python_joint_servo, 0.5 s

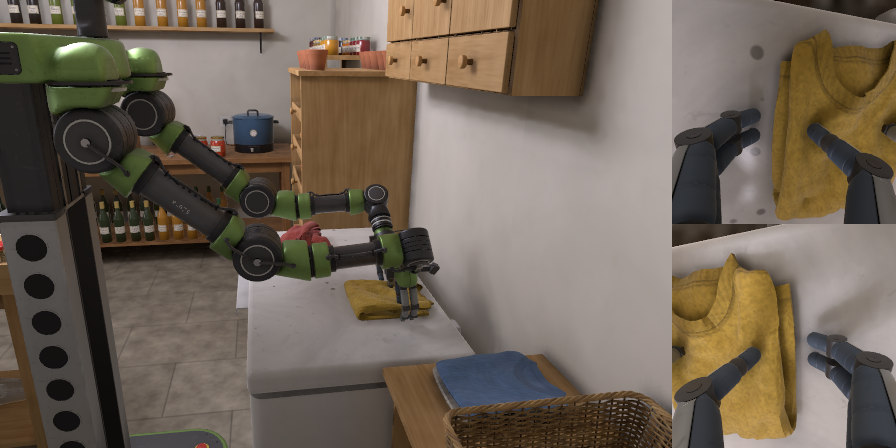R joints 1 44 52 50 -91 90, 733 -120 881, 8 17 -98, 2 -99 -17, 48, tips 0 -33 145, 12 32 147, -12 32 146. L joints -6 44 50 49 -85 94, 733 49 881, 9 -17 -98, -1 -98 17, 48, tips 0 33 145, 12 -32 146, -12 -32 146. Torso joints 597. Base. Camera 392 -1189 1484, 14 94 -32, 99 -15 1
right.servo_j([0.011, 0.767, 0.901, 0.871, -1.589, 1.564])
right.gripper.move(0.048)
right.move_thumb(0.000, -0.033, 0.145)
right.move_index(0.012, 0.032, 0.147)
right.move_middle(-0.012, 0.032, 0.146)
left.servo_j([-0.100, 0.776, 0.881, 0.862, -1.489, 1.633])
left.gripper.move(0.048)
left.move_thumb(0.000, 0.033, 0.145)
left.move_index(0.012, -0.032, 0.146)
left.move_middle(-0.012, -0.032, 0.146)
torso.move(0.597)
base.move(0.000, 0.000, 0.000)

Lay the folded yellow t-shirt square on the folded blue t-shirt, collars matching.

right.servo_j([0.012, 0.767, 0.873, 0.871, -1.572, 1.543])
right.move_index(0.012, 0.032, 0.146)
left.servo_j([-0.101, 0.776, 0.856, 0.863, -1.472, 1.614])
